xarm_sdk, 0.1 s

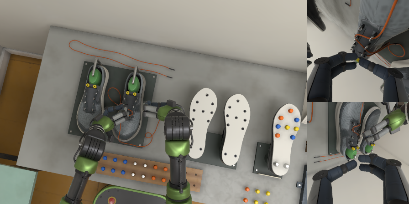R 637 -4 211, 22 70 -68, -40 70 59, 2, tips 0 -10 129, 12 9 131, -12 9 131. L 622 98 123, 75 -50 -44, 13 76 -64, 3, tips 0 11 129, 12 -9 131, -12 -10 130. Base. Camera 489 -66 1452, 13 4 -99, 19 -98 -1
right.set_servo_cartesian([636.8, -4.3, 210.6, 139.2, 25.8, -171.0])
right.set_gripper_position(17)
right.move_thumb(0.0, -10.3, 129.3)
right.move_index(11.5, 9.2, 130.7)
right.move_middle(-11.5, 9.3, 130.9)
left.set_servo_cartesian([621.5, 98.0, 122.8, -124.8, 39.3, -147.4])
left.set_gripper_position(19)
left.move_thumb(0.0, 10.6, 129.5)
left.move_index(11.5, -9.3, 130.5)
left.move_middle(-11.5, -9.5, 130.3)
base.move(0.0, 0.0, 0.0)

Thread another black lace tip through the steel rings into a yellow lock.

right.set_servo_cartesian([636.8, -4.4, 210.6, 139.2, 25.9, -171.0])
right.set_gripper_position(13)
right.move_thumb(0.0, -10.3, 129.4)
right.move_index(11.5, 8.4, 129.9)
right.move_middle(-11.5, 8.5, 130.1)
left.set_servo_cartesian([622.2, 95.3, 123.9, -151.1, 51.1, -181.0])
left.move_thumb(0.0, 11.0, 129.3)
left.move_index(11.5, -9.0, 130.1)
left.move_middle(-11.5, -10.0, 130.2)
base.move(-0.1, 0.0, 0.0)
